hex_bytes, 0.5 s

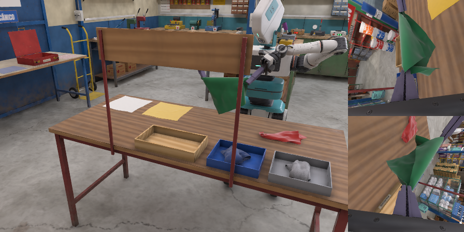R 174 415 1570, 28 67 -69, 21 -74 -64, 3. L 411 415 1459, -72 59 -36, 24 70 67, 2. Base. Camera 1523, 0 39 92, 100 0 0

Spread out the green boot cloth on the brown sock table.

8088EC92B805887782F5B78687575D8107BF72DFEE800800800
